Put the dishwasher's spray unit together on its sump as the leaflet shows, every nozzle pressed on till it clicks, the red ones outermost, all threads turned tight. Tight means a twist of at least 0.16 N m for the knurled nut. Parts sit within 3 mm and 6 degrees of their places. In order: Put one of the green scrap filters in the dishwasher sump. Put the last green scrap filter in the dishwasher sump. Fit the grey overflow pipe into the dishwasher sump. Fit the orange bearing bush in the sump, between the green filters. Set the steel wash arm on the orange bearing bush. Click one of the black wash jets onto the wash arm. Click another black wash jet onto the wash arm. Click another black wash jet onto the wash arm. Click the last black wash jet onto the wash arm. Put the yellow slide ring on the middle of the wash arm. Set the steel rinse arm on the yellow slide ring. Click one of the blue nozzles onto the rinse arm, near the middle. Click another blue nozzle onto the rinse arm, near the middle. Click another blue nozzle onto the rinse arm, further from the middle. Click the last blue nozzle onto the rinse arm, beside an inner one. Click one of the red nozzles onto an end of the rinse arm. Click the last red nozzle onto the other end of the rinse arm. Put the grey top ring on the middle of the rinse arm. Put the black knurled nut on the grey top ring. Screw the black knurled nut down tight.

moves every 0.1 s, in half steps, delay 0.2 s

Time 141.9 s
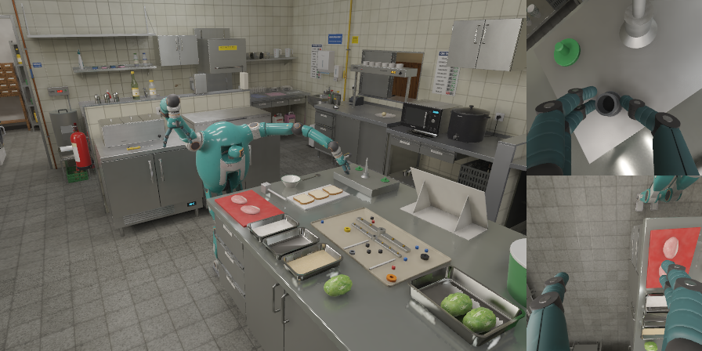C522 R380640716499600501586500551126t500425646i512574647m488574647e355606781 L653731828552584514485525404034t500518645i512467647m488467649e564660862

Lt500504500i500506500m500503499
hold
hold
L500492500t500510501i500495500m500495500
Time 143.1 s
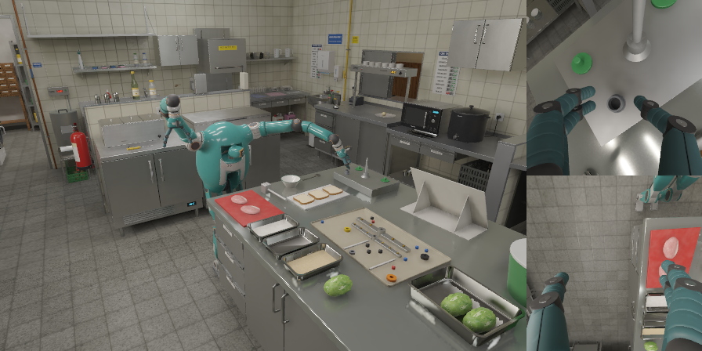C522 R380640716499600501586500551126t500425646i512574647m488574647e355606781 L653716828552584514485525404053t500536646i512466647m488466647e564653864

hold
hold
hold
hold
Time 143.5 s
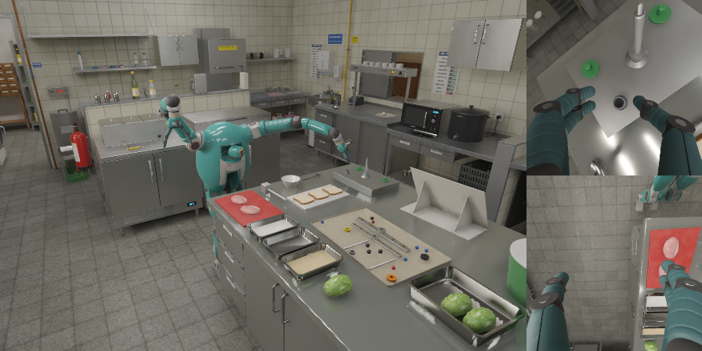C522 R380640716499600501586500551126t500425646i512574647m488574647e355606781 L653707828552584514485525404053t500536646i512466647m488466647e563650865

B500498500
B500495500
B500492499
B499488498
B499485498
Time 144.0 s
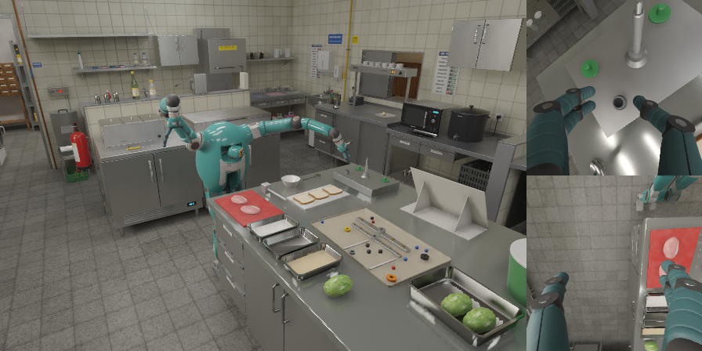C522 R380640716499600501586500551126t500425646i512574647m488574647e354606780 L652708828552584514485525404053t500536646i512466647m488466647e562650864

B499482498
B499479498
B499475498
B499473498
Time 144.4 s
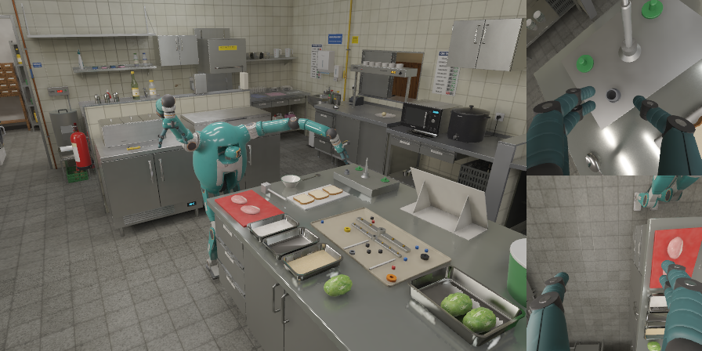C522 R373640713499600501586500551126t500425646i512574647m488574647e348606778 L646708824552584514485525404053t500536646i512466647m488466647e557650861

B498471497
B498469497
B498466496
B498465496
